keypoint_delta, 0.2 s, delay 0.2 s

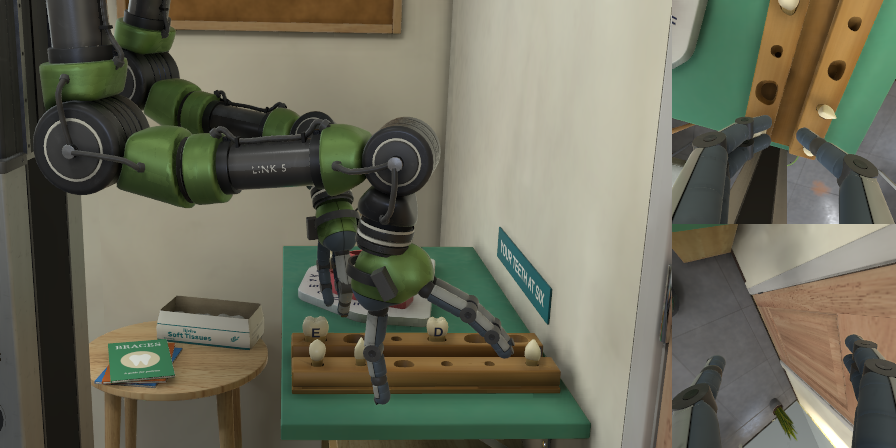R 121 412 923, 49 87 -11, 85 -50 -18, 126, tips 0 -75 146, 12 74 147, -12 74 147. L 15 470 1283, 7 100 6, 24 4 -97, 27, tips 0 22 145, 12 -22 147, -12 -21 147. Base. Camera 581, 1 27 96, 100 -2 0

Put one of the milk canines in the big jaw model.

R500500499500500501500500501i500500500m500500500 L469514445483501492520499503t500500500i500500500m500500500 B500500500
